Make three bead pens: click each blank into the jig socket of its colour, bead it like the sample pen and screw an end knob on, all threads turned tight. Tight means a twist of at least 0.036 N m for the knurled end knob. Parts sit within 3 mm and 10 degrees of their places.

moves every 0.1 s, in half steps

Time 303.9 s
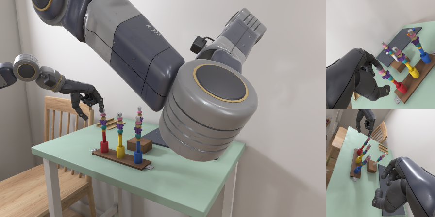C514 R514536406489598514437482576014t517527606i517567608m506544574r490540566l479539559e510516316 L440555443528594519423534446025t515481624i516427625m507456574r490460566l478461559e337546396

L494500533
L514500527i500499500
L526500512i500498501
L529498494
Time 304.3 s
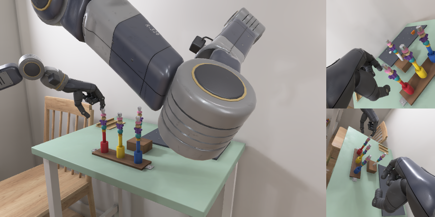C514 R514536407489598513437483576014t517527606i517567608m506544574r490540566l479539559e510516316 L442555449528594519423534446025t515481624i515427625m507456574r490460566l478461559e342548397

L518498474
L501498467
L482500472
L467500486
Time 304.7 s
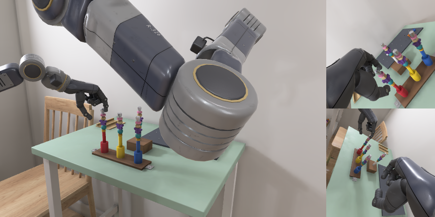C514 R514536406489598514437483576014t517527606i517567608m506544574r490540566l479539559e510516316 L443555444528594519423534446027t515481624i515423626m507456574r490460566l478461559e340547398

L467500507i500503499
L474500526i500503499
L492500533
L512498528
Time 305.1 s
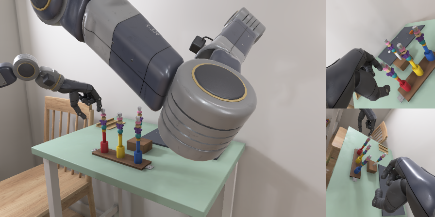C514 R513536406489598514437483576014t517527606i517567608m506544574r490540566l479539559e510516316 L439555447528594519423534446024t515481624i515428625m507456574r490460566l478461559e338546396

L526498512
L529500494i499497501
L520500476i500497501
L505498465i500499500
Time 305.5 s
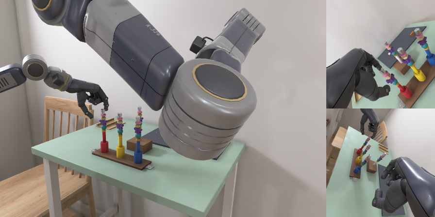C514 R514536407489598513437483576014t517527606i517567608m506544574r490540566l479539559e510516316 L444555447528594519423534446026t515481624i514424626m507456574r490460566l478461559e343549399

L482498470
L467500484i500502500
L467500507i500504500
L474500526
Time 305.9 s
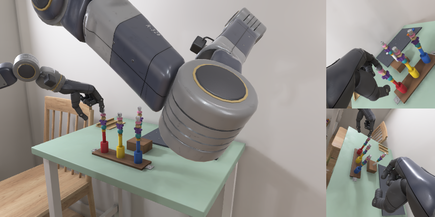C514 R514536406489598514437482576014t517527606i517567608m506544574r490540566l479539559e510516316 L440555443528594519422534447025t515481624i516426626m507456574r490460566l478461559e337546396

L493500535i499501500
L512500530
L526500512
L529498492i500498500
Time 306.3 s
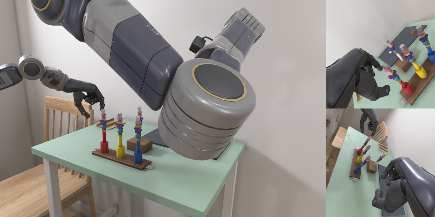C514 R514536407489598513437483576014t517527606i517567608m506544574r490540566l479539559e510516316 L442555449528594519423534446025t515481624i515427626m507456574r490460566l478461559e342548398

L518498474i500498500
L503498466
L482500472i501502499e469488500
L467500486
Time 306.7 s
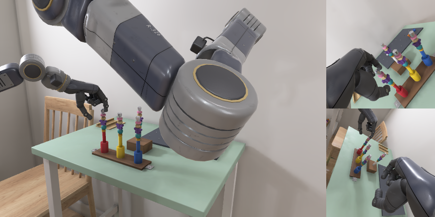C514 R514536406489598514437483576014t517527606i517567608m506544574r490540566l479539559e510516316 L443555444528594519423534446026t515481624i515423626m507456574r490460566l478461559e340547399

L467500507i500503499
L476500525
L494500533
L514498527i499499501
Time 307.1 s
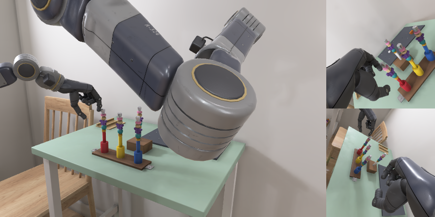C514 R513536406489598514437483576014t517527606i517567608m506544574r490540566l479539559e510516316 L439555446528594519423534446024t515481624i515428624m507456574r490460566l478461559e337546397

L526498512
L529498492i500498501
L518500474i500499500
L501500467i501500500
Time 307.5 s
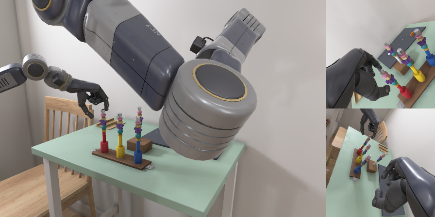C514 R514536407489598513437483576014t517527606i517567608m506544574r490540566l479539559e510516316 L445555447528594519423534446026t515481624i514424626m507456574r490460566l478461559e343549400

L482500472
L469498485i501503500
L467498507i500504500
L474500526
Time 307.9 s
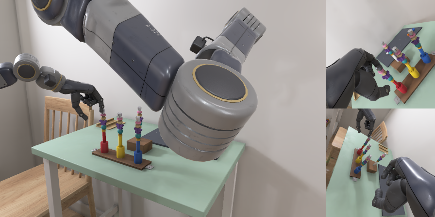C514 R514536406489598514437483576014t517527606i517567608m506544574r490540566l479539559e510516316 L440555443528594519423534447025t515481624i516426626m507456574r490460566l478461559e337546398

L492500533
L514500527
L526500512i499498499
L529498492
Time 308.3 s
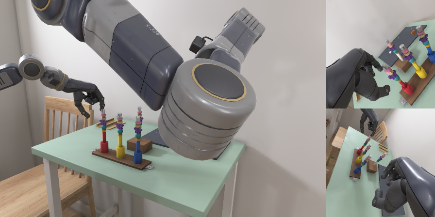C514 R513536406489598513437483576014t517527606i517567608m506544574r490540566l479539559e510516316 L441555449528594519423534446024t515481624i515429625m507456574r490460566l478461559e341548399

L520498474i500497500
L503498466i501499500
L482500472
L469500484i501503500
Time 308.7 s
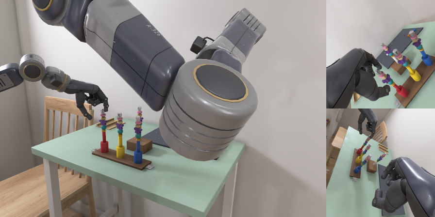C514 R514536406489598514437483576014t517527606i517567608m506544574r490540566l479539559e510516316 L443555444528594519423534446027t515481624i515422625m507456574r490460566l478461559e340547400

L468498504i500504500
L473498524i500504500
L492500533i499502500
L512500530i499500500
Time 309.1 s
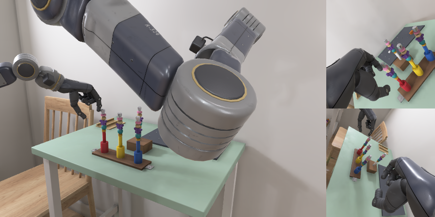C514 R513536406489598514437483576014t517527606i517567608m506544574r490540566l479539559e510516316 L439555447528594519423534446024t515481624i516429625m507456574r490460566l478461559e337546398

L526500514i499498500
L529500494i500496501
L518500474
L503498464i501499500
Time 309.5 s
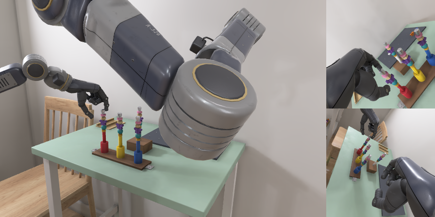C514 R514536407489598513437483576014t517527606i517567608m506544574r490540566l479539559e510516316 L444555448528594519423534446026t515481624i515425626m507456574r490460566l478461559e343549400

L482498472
L469498485i500502499e462484496
L469500506i500502500
L473500522i499502500
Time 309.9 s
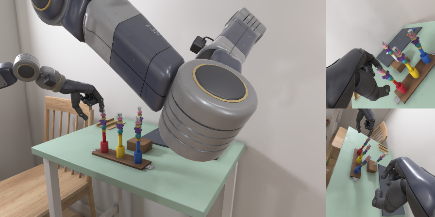C514 R514536406489598514437483576014t517527606i517567608m506544574r490540566l479539559e510516316 L440555443528594519423534447025t515481624i516426625m507456574r490460566l478461559e336546399

L478500520i499501500
L484500509i499500500
Li500499500
hold
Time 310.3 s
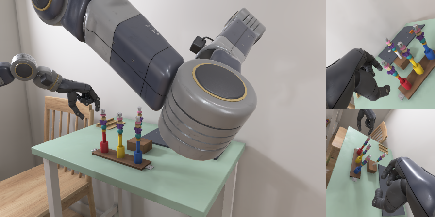C514 R514536406489598513437483576014t517527606i517567608m506544574r490540566l479539559e510516316 L437555446528594519423534446025t515481624i515426625m507456574r490460566l478461559e334544398

hold
hold
L504502499
L509504502
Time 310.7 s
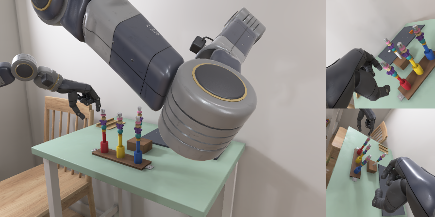C514 R514536406489598514437483576014t517527606i517567608m506544574r490540566l479539559e510516316 L438555446528594519423534446025t515481624i515426625m507456574r490460566l478461559e334545398

L513502511
L518500520
L525500510
L529500494
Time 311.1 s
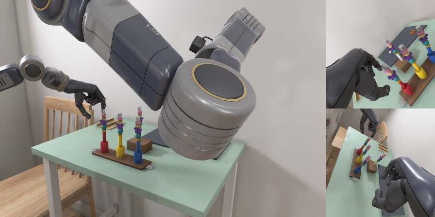C514 R514536406489598513437483576014t517527606i517567608m506544574r490540566l479539559e510516316 L442556449528594520423534446025t515481624i515426625m507456574r490460566l478461559e340548400

L520498476i500498500
L503498466
L482498470
L470500481i501503500
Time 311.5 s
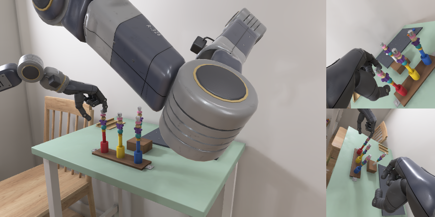C514 R514536406489598514437483576014t517527606i517567608m506544574r490540566l479539559e510516316 L443556443528594519423534446027t515481624i515423625m507456574r490460566l478461559e339547401

L474500488
L485496492i500503500
L494476491
L496460493i499500500
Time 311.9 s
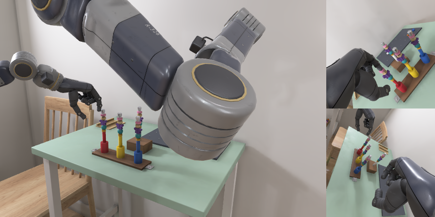C514 R514536406489598513437483576014t517527606i517567608m506544574r490540566l479539559e510516316 L440552441528594519423534446025t515481624i515427625m507456574r490460566l478461559e336546400

L499468496
hold
hold
hold
Lt500500501i500498501m499500501
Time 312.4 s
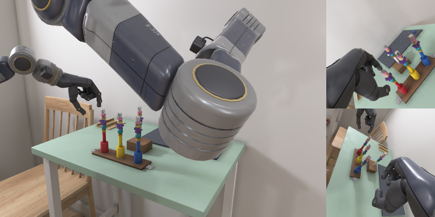C514 R514536406489598514437483576014t517527606i517567608m506544574r490540566l479539559e510516316 L440550441528594519423534446025t515481624i515426625m507456574r490460566l478461559e338547400

Lt500507502i501490502m499499510
Lt500518501i503480501m498488533
Lt500526499i507476499m498459547
Lt500523497i506482497m500446537
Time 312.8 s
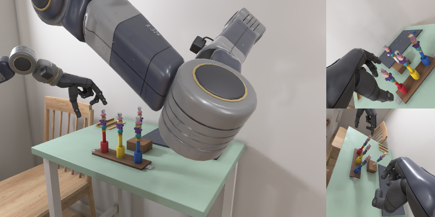C514 R514536406489598514437483576014t517527606i517567608m506544574r490540566l479539559e510516316 L440550441528594519423534446073t515504625i520401626m504431619r490460566l478461559e338547400

Li505489497m502453515
Lm502474502
hold
hold
hold
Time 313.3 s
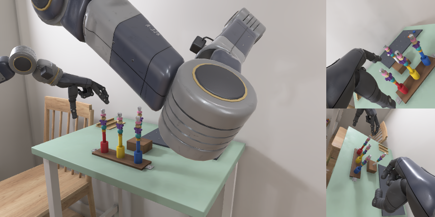C514 R514536406489598514437483576014t517527606i517567608m506544574r490540566l479539559e510516316 L440550441528594519423534446096t515512623i523399626m506394626r490460566l478461559e338547400

hold
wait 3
L511500511489466507500t500489502i501503500m500506500
L523500525477432514500t500483502i501509500m500512500
L530498533473420515500t500484501
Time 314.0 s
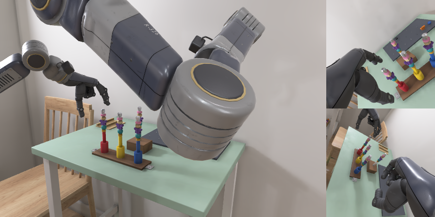C514 R513536406489598514437483576014t517527606i517567608m506544574r490540566l479539559e510516316 L443550444516597516442522422080t515499625i524407627m506403626r490460566l478461559e353552405

L529498532474420517500t500489500i500505498m500511499
L524500527477428516500t500489500i500507499m500511500
L518506520482442511500t500486500i500510500m500512500
L507514511489468507500t500488500i500512500m500512500
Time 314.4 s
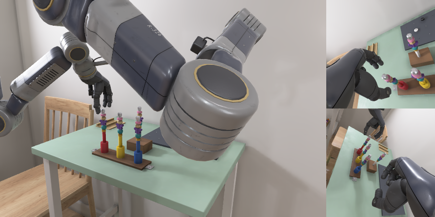C514 R514536406489598513437483576014t517527606i517567608m506544574r490540566l479539559e510516316 L448552450501600504484505401052t515484625i524416626m506417626r490460566l478461559e382552415

L499518504t500491500i500511500m500512500
L496514501t500491500i500512500m500512500
L496504499500500500500t500492500i500512500m500512500
L498500499t500498499i500502499m500502499
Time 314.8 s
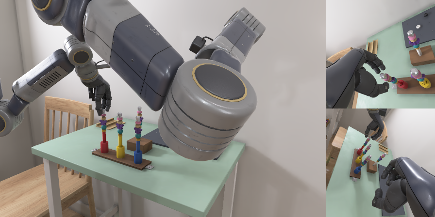C514 R514536406489598514437483576014t517527606i517567608m506544574r490540566l479539559e510516316 L447554450500600503486503401027t515473625i524431626m506432626r490460566l478461559e383552415

Lt501492498i500504499m500504499r500500498l501500498
Lt500496500i500505500m500505500r499500500l501500500
Lt500498500i500503500m500504500r500500501l500500501
Lt499499500i500504500m500504500r500500501
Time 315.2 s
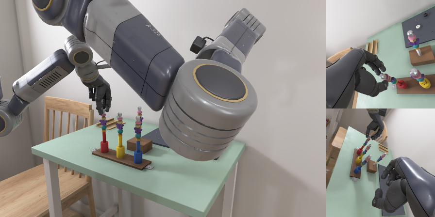C514 R514536406489598514437483576014t517527606i517567608m506544574r490540566l479539559e510516316 L448554450500600504486503401020t515470624i524435625m506436625r490460566l479461560e383552415

Lt500497500i500504500m500505500
hold
Li500504500m500505500
Lt500497500i500504500m500505500
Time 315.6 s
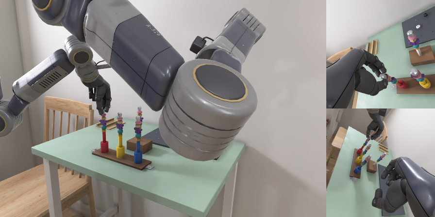C514 R514536406489598514437483576014t517527606i517567608m506544574r490540566l479539559e510516316 L448554450500600504486503401011t515467624i524440625m506441625r490460566l478461560e383552415

Lt500497500i500504500m500505500
Lt500497500i500505500m500499500
Lt500499500i500501500m500502499
Lt500494498i499503499m500505498r500500498l501500499
Lt501491497i499504498m500507497r500500497l501500497
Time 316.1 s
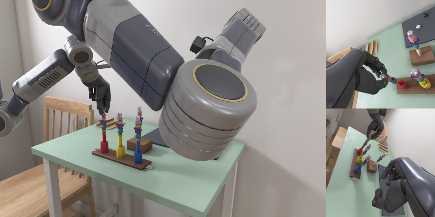C514 R514536406489598514437483576014t517527606i517567608m506544574r490540566l479539559e510516316 L448554450500600504486504401008t515465624i524442626m506443626r490460566l479461560e383552415

L498498499499508498500r500500497
L498498501499548498500t501491497i499505498r500500497l501500497
L496498501500592500500r500500497
L496498499500612500500t501490497m500506498r500500497l500500498
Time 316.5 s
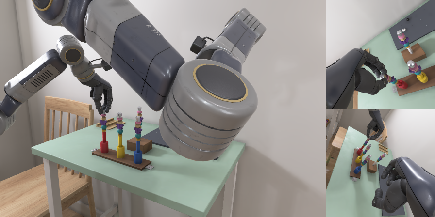C514 R514536406489598514437483576014t517527606i517567608m506544574r490540566l479539559e510516316 L448554450501600502452503412006t516464624i524442625m506444625r490460562l479461556e375553414

L496498501499614498500t501488496i499506498m500507497r500500497l500500498
L496498501499614498500t501487496i499507498l500500498
L498498501499612498500r500499497l500499498
L498498501499614498500m499508497l500499498e549494535
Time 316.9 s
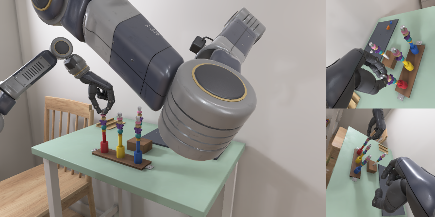C514 R514536406489598514437483576014t517527606i517567608m506544574r490540566l479539559e510516316 L447554450502600500403502478006t516464624i524443625m507444625r490460559l479460553e373554414

L498498501499614498500l500499498
L498498499499580498500
L496498499499534498500t501486495m500506497r500499499l500499499
Lt500488496i498505498
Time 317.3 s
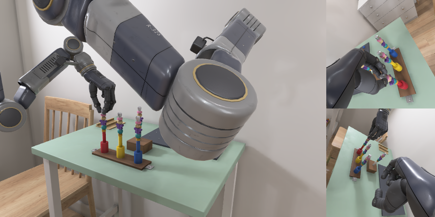C514 R514536407489598513437483576014t517527606i517567608m506544574r490540566l479539559e510516316 L448554450503600499406504535006t516464624i524443625m506445625r490459557l478459551e382552421

L498498499t500491497i498504498m500504498r500499499
Lt500492498i499504499
L498498499500502500500t500497499i500502499m500502499
Lt500501500i501500500m500499500
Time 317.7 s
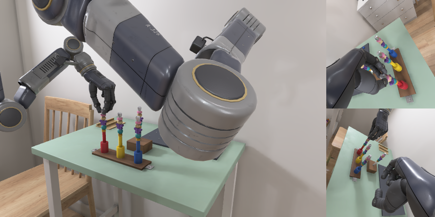C514 R514536406489598514437483576014t517527606i517567608m506544574r490540566l479539559e510516316 L447554450503600499406504535007t516465624i524442625m507444626r490458556l478458551e382552421

L498498499500472500500t500501500i500498500m500498500
L497500497500430500500t500502500i500497500m500497500
L497500495500408500500t500503500i500496500m500496500
L497498497502404499500t500503500
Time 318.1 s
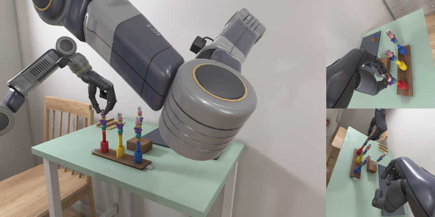C514 R514536406489598513437483576014t517527606i517567608m506544574r490540566l479539559e510516316 L447554450503600500400503494013t516468624i524439625m507440626r490458556l478458551e375553415

L498498499502404499500t500501500i500498500
L498500499500404500500m500497500r500500503l500501501
L500500500500404500500t500501500r500501504l501502505
L499498498502404499500r500501507l500501504
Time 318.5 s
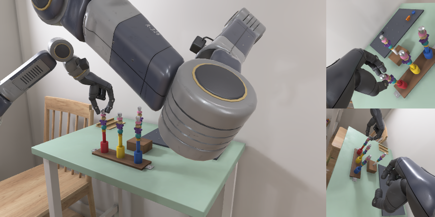C514 R514536406489598514437483576014t517527606i517567608m506544574r490540566l479539559e510516316 L447554450502600502429503430017t516469624i524437625m507437626r490459559l478460553e371554412

L499498498502404499500l500501503
L499498498500406500500r500501504l500500502
L499498498500436500500r500500502
L498498499500474500500r500500502l500500502
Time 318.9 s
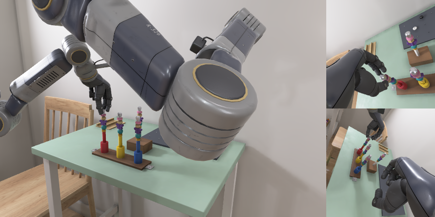C514 R514536406489598513437483576014t517527606i517567608m506544574r490540566l479539559e510516316 L448554450502600504484504401018t516470624i524437625m507436626r491460564l478460557e382552415

L496500499
Ll500500502
Lt499498500i499503500m500504499l501501502
Lt499495500i499505500m500506499
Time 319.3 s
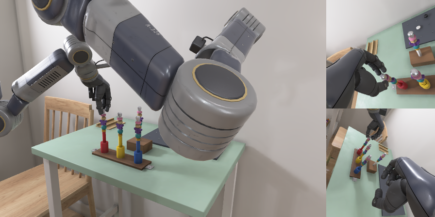C514 R514536406489598514437483576014t517527606i517567608m506544574r490540566l479539559e510516316 L448554450501600503486504401017t515470624i524438625m507437626r490460566l478461559e382552415

Li500505500m500506500
Lt500495500i500505500m500505500
Lt500498500i500505500m499500500
Li500501499m500502499
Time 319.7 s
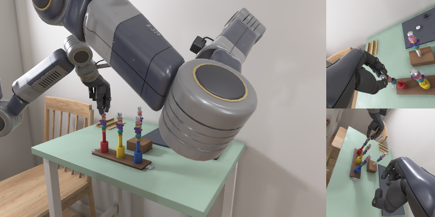C514 R514536406489598514437483576014t517527606i517567608m506544574r490540566l479539559e510516316 L448554450501600503486504401008t515466625i524443626m506442626r491460566l479461560e383552415

Lt501493497i499503498m500504498r500500499l500499499
Lt501489496i499504498m500506497r500500497l500500497
L498500499500504500500m499506498l501500497
L496500499501540502500i499505499r500500497l501500497
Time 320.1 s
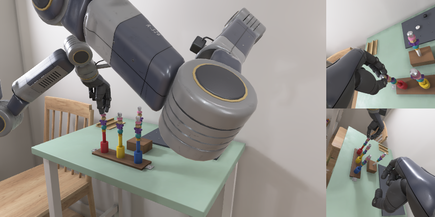C514 R514536406489598514437483576014t517527606i517567608m506544574r490540566l479539559e510516316 L448554450501600503485503401006t515464624i524443625m506442625r491460563l479461557e382552415

L494500502499586502500r499500497l501499497
L492500502498610501500
L494500500499614498500t501489497i499505498m500506498r500500497l500500498
L494500502499612498500t501487496i498506497m500507497l500500498
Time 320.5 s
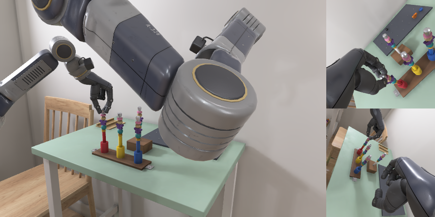C514 R514536406489598514437483576014t517527606i517567608m506544574r490540566l479539559e510516316 L447554450501600501422502437006t515464624i524444625m506443625r490460560l479460554e371554412

L496500501499612498500r500499497l500500498
L497500503499614498500l500499498
L497500503499618498500i499507498
L497500503499590498500r500499499l500499499
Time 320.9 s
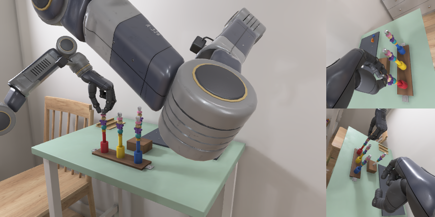C514 R514536406489598514437483576014t517527606i517567608m506544574r490540566l479539559e510516316 L447554450503600500401503517006t515464624i524443625m506443625r490459557l479460552e378553419

L496498501498540499500
L496498499498510501500
Lt499490497i498506498m500506498r499499499l500499500
Lt499492498i499504499m500505498
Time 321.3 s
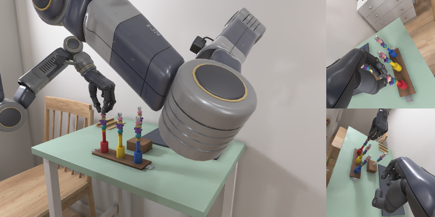C514 R514536406489598514437483576014t517527606i517567608m506544574r490540566l479539559e510516316 L447554450503600499406503535006t515464624i524444625m506443626r490458556l478459551e381552422

Lt500496499i500502499m500502499
L498500501500504500500t501500500i501500500m500500499r501501501l500501500
L498500499500480500500t500501500i500498500m500499500
L497500497500438500500t500503500i500497500m500497500
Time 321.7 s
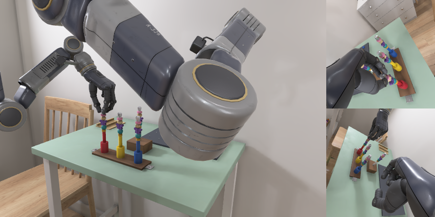C514 R514536406489598513437483576014t517527606i517567608m506544574r490540566l479539559e510516316 L447554450503600499405503530008t516465624i525442626m506441625r491459557l478459551e381552421

L495500497500412500500t500504500i500496500m500496500
L497500497502406499500
L499500498502404499500i500497500m500497500r500500502l501500501
L499500498500404500500i499498500r500501504l501502503
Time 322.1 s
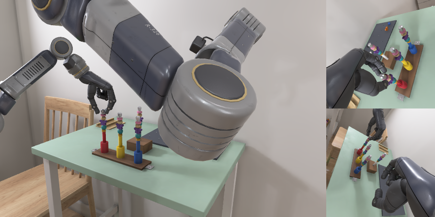C514 R514536406489598514437483576014t517527606i517567608m506544574r490540566l479539559e510516316 L447554450502600501407503463016t516469624i525438626m506437625r491459558l478459551e371554412

L499498498500404500500m500499500r499501503l501501505
L499498498502404499500r499501506
L499498498502404499500t499501500l500500502
L499498498501404502500r500499503l500500502e568492513
